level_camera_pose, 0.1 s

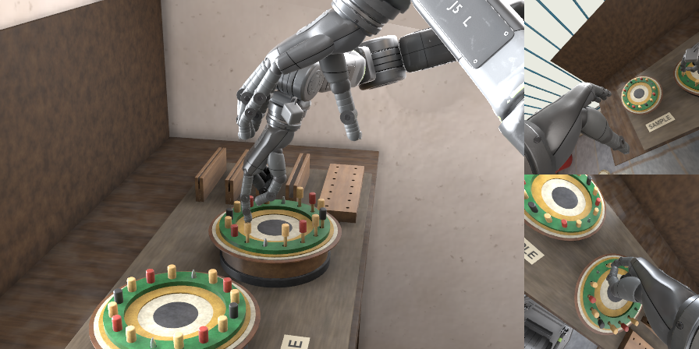R 32 462 984, 38 92 1, -92 38 4, 0, tips 33 78 94, 28 110 121, 5 40 64, -10 37 59, -22 37 55. L 44 226 681, 0 100 0, 98 0 -21, 96, tips 15 12 123, 21 -106 124, 4 -106 125, -13 -107 122, -28 -104 102. Base. Camera 620, 0 39 92, 100 0 0
R508616496538592501408538504000t500500500i500500500m500500500r500500500l500500500 L511557420500600500598500479096t500500500i500500500m500500500r500500500l500500500 B500500500

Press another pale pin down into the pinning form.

R509619496538592501408538504000
